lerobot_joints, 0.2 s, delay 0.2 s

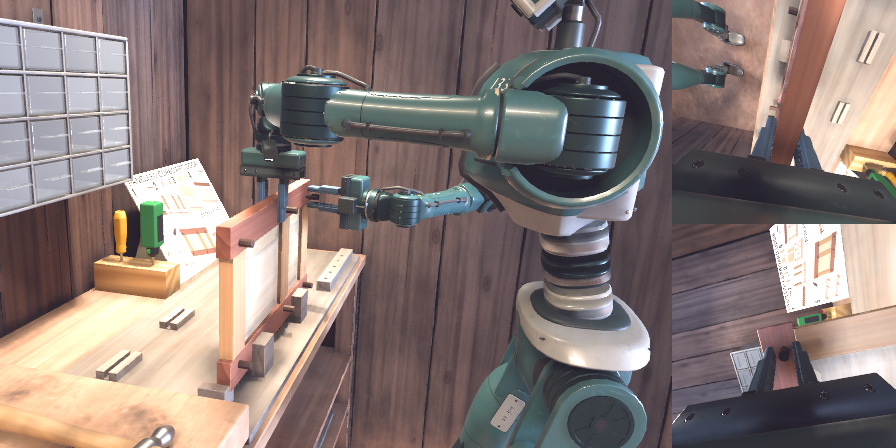R joints 7 53 -45 130 -50 -71 -2, 462 -267 1036, 97 -23 0, 0 0 -100, 24. L joints 91 -3 -91 64 91 -90 -24, 495 -73 1035, 0 0 -100, 100 -1 0, 24. Torso joints 465. Base. Camera 191 906 1279, 18 -95 -24, -98 -20 5
{"right_j1.pos": 6.8, "right_j2.pos": 52.6, "right_j3.pos": -45.4, "right_j4.pos": 130.3, "right_j5.pos": -49.8, "right_j6.pos": -70.6, "right_j7.pos": -1.8, "right_grip.pos": 22, "left_j1.pos": 90.8, "left_j2.pos": -2.6, "left_j3.pos": -90.6, "left_j4.pos": 64.2, "left_j5.pos": 90.9, "left_j6.pos": -89.6, "left_j7.pos": -24.1, "left_grip.pos": 22, "t1.pos": 464.8, "forward.pos": 0.0, "left.pos": 0.0, "turn_left.pos": 0.0}

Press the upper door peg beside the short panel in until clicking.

{"right_j1.pos": 2.3, "right_j2.pos": 54.4, "right_j3.pos": -46.0, "right_j4.pos": 134.3, "right_j5.pos": -53.4, "right_j6.pos": -73.2, "right_j7.pos": -0.7, "right_grip.pos": 0, "left_j1.pos": 90.7, "left_j2.pos": -2.7, "left_j3.pos": -90.6, "left_j4.pos": 64.1, "left_j5.pos": 90.8, "left_j6.pos": -89.5, "left_j7.pos": -24.1, "left_grip.pos": 0, "t1.pos": 464.7, "forward.pos": 0.0, "left.pos": 0.0, "turn_left.pos": 0.0}
